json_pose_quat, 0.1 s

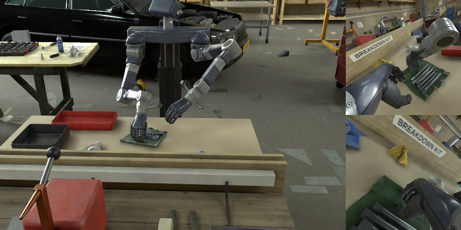R 623 -108 837, 9 7 -99, 97 -24 7, 21, tips 15 28 125, 21 64 125, 4 64 126, -13 65 121, -28 67 109. L 559 44 937, -12 -39 -91, -75 64 -17, 44, tips 15 -17 124, 21 -76 125, 4 -77 125, -13 -77 122, -27 -79 109. Base. Camera 2231 146 1744, -90 -5 -43, -5 100 -1
{"right": {"position": [0.623, -0.108, 0.837], "rotation": [0.001, 0.785, 0.616, 0.058], "gripper": 0.021, "thumb": [0.015, 0.028, 0.125], "index": [0.021, 0.064, 0.125], "middle": [0.004, 0.064, 0.126], "ring": [-0.013, 0.065, 0.121], "little": [-0.028, 0.067, 0.109]}, "left": {"position": [0.559, 0.044, 0.937], "rotation": [0.139, 0.396, -0.894, 0.157], "gripper": 0.044, "thumb": [0.015, -0.017, 0.124], "index": [0.021, -0.076, 0.125], "middle": [0.004, -0.077, 0.125], "ring": [-0.013, -0.077, 0.122], "little": [-0.027, -0.079, 0.109]}, "base": [0.000, 0.000, 0.000]}

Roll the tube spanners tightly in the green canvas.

{"right": {"position": [0.626, -0.109, 0.837], "rotation": [0.002, 0.785, 0.616, 0.059], "gripper": 0.012, "thumb": [0.015, 0.033, 0.125], "index": [0.021, 0.059, 0.125], "middle": [0.004, 0.058, 0.126], "ring": [-0.013, 0.060, 0.121], "little": [-0.028, 0.062, 0.109]}, "left": {"position": [0.560, 0.044, 0.937], "thumb": [0.015, -0.016, 0.124], "middle": [0.004, -0.076, 0.125]}}
